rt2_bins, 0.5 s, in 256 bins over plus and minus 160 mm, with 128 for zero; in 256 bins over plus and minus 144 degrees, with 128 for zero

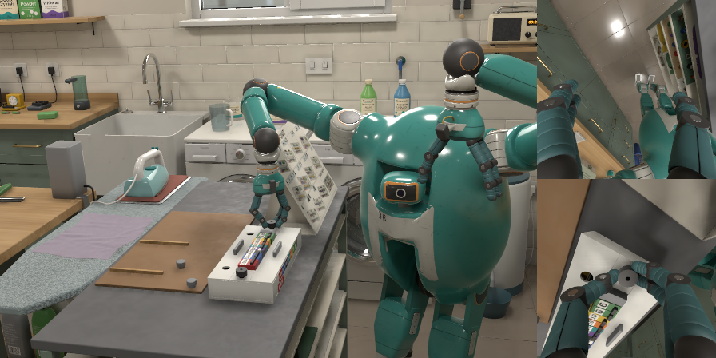R 271 -328 968, -1 1 -100, -89 46 1, 17, tips 0 -17 145, 12 15 146, -12 18 147. L 409 305 1241, 0 0 -100, 0 -100 0, 126, tips 0 75 145, 12 -74 147, -12 -74 147. Base. Camera 1508 882 1647, -68 -67 -30, -69 72 -5

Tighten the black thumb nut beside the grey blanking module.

0 127 127 128 128 128 71 251 128 128 128 128 128 128 128 126 127 128 128 128 128 128 128 0 128 128 128 128 128 128 128 128 128 128 128 128
